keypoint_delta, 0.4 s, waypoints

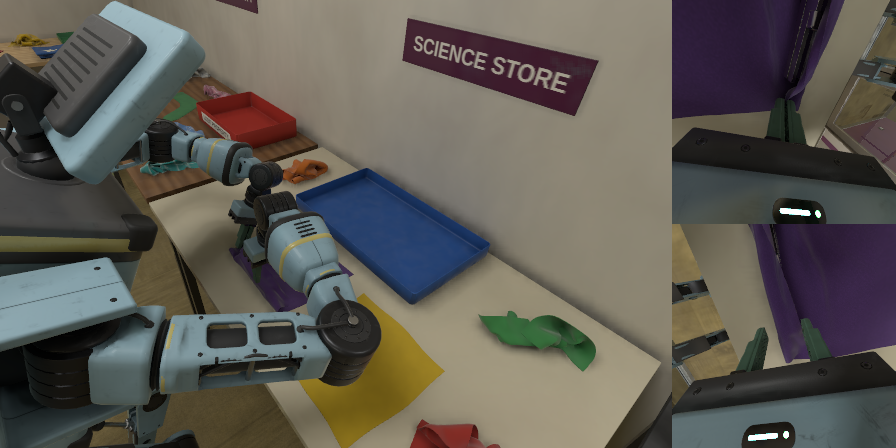R -148 647 635, -18 98 13, 80 7 60, 46. L -246 690 788, -37 89 -28, -72 -46 -52, 2. Base. Camera 714, 1 62 79, 100 -2 0

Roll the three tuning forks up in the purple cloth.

R469512507507503520508493521 L500500500497498498503502502 B500500500
